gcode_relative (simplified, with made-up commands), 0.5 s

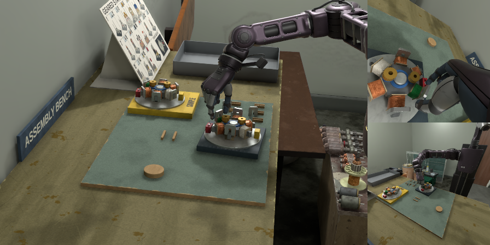R 462 -301 79, -5 -2 -100, 58 82 -4, 21, tips 14 16 105, 14 62 106, 6 37 56, -8 34 49, -19 34 44. Base. Camera 245 1136 734, 19 -88 -43, -97 -22 3

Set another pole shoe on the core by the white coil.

G91 G1 X-3.9 Y-14.2 Z18.0 A0.2 B-0.4 C-5.8 S22.4
M100 (thumb) -0.6 -1.1 0.0
M100 (index) -0.5 0.9 0.1
M100 (middle) 0.0 0.8 2.7
M100 (ring) 0.1 -0.4 4.4
M100 (little) 0.4 -1.0 2.5
